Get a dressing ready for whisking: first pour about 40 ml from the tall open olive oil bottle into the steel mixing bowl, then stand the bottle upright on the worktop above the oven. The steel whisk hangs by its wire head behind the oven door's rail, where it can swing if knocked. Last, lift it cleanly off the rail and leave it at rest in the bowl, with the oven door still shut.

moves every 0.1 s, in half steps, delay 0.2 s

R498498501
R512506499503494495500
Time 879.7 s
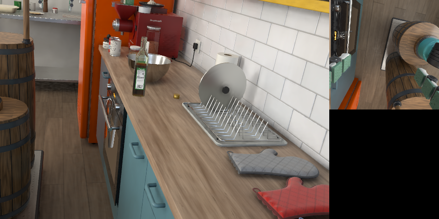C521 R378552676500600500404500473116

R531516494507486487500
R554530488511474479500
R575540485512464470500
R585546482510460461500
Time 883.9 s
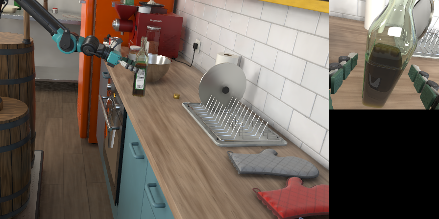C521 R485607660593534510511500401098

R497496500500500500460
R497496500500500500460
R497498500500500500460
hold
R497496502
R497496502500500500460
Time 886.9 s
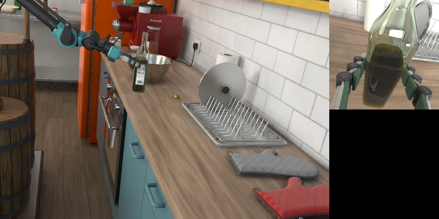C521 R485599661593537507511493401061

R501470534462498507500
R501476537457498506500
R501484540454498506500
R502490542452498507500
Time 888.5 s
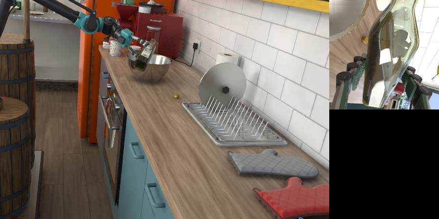C521 R488592691583537459528407475061

R498494507493500501500
R497494502494498499500
R497494502
hold
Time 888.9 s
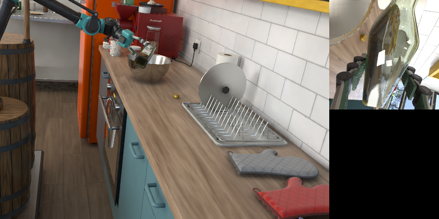C521 R489592692583535457530406482061

hold
hold
hold
hold
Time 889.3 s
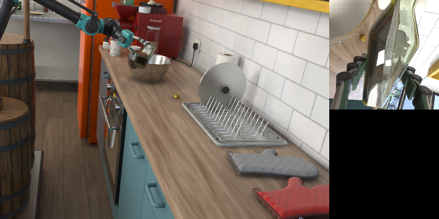C521 R489592692583534457530406482061

hold
hold
hold
R497494500497502500500
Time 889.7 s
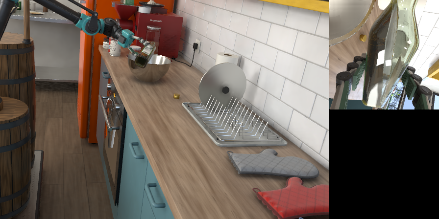C521 R489592692583534457530406482061

hold
hold
R497494502497498500500
R496494501494498502500
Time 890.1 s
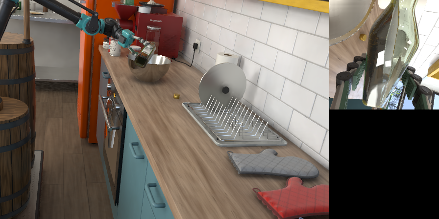C521 R489592692583534456530406483061

R497494500492498503500
R498494501494498502500
R497496500494498502500
R497496500491498502500
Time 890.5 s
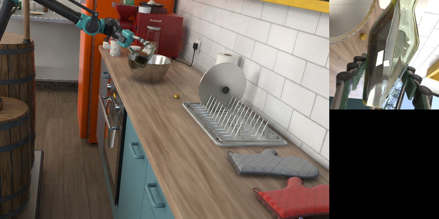C521 R489592692583535456532406486061

R497494500491498502500
R497494502494498502500
hold
hold
